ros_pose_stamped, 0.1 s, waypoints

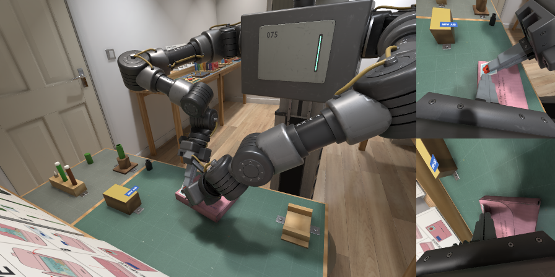R 491 -164 853, 64 11 -76, -77 3 -64, 0. L 514 -131 849, -16 -73 -67, -98 21 0, 0. Camera 839 213 1265, -69 -56 -46, -59 80 -8
right_pose: {position: {x: 0.4911, y: -0.1639, z: 0.8534}, orientation: {x: -0.667, y: 0.659, z: -0.202, w: 0.282}}
right_gripper: {position: 0.0004}
left_pose: {position: {x: 0.5140, y: -0.1308, z: 0.8493}, orientation: {x: 0.573, y: -0.711, z: 0.256, w: 0.317}}
left_gripper: {position: 0.0000}

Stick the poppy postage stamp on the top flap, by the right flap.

right_pose: {position: {x: 0.4869, y: -0.1631, z: 0.8473}, orientation: {x: -0.672, y: 0.654, z: -0.199, w: 0.286}}
right_gripper: {position: 0.0000}
left_pose: {position: {x: 0.5130, y: -0.1546, z: 0.8496}, orientation: {x: 0.574, y: -0.709, z: 0.257, w: 0.318}}
